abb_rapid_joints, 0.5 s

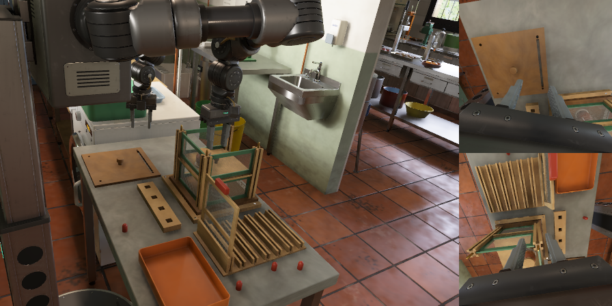R joints 100 22 -119 127 -64 -7 99, 401 -171 293, 0 0 -100, -100 -2 0, 40. L joints 80 41 -121 124 -62 -26 54, 351 277 177, 0 0 -100, 91 -42 0, 52. Torso joints 928. Base. Camera -183 -975 762, 56 70 -45, 81 -57 12
T_ROB_R: MoveAbsJ [100.5,22.1,-119.2,126.5,-63.8,-6.7,99.3], vmax, fine, tool0;
T_ROB_R: g_MoveTo 40.0;
T_ROB_L: MoveAbsJ [80.2,41.0,-120.7,124.4,-62.1,-26.3,53.8], vmax, fine, tool0;
T_ROB_L: g_MoveTo 51.7;
Set_torso [928.0];
Set_base [0.0,0.0,0.0];

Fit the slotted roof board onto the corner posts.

T_ROB_R: MoveAbsJ [104.6,42.5,-123.7,131.7,-65.3,-7.3,79.8], vmax, fine, tool0;
T_ROB_L: MoveAbsJ [61.7,43.3,-123.3,118.0,-48.0,-41.1,39.8], vmax, fine, tool0;
Set_torso [928.8];
Set_base [-0.1,0.0,0.0];
